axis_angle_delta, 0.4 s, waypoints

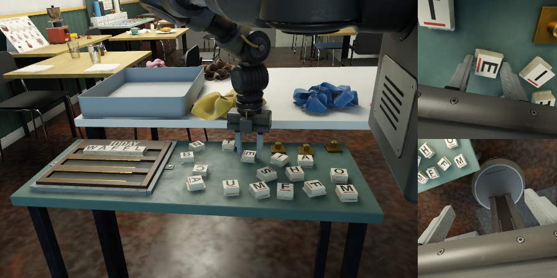R 315 42 330, 0 0 -100, 0 -100 0, 110. L 497 380 23, 0 0 -100, -8 -100 0, 44. Base. Camera -294 274 437, 87 24 -42, 25 -97 -5

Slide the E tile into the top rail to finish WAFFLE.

right position: 0.0 0.0 0.0
left position: 0.0 0.0 0.2; gripper: 2.3
base: 0.0 0.0 0.0
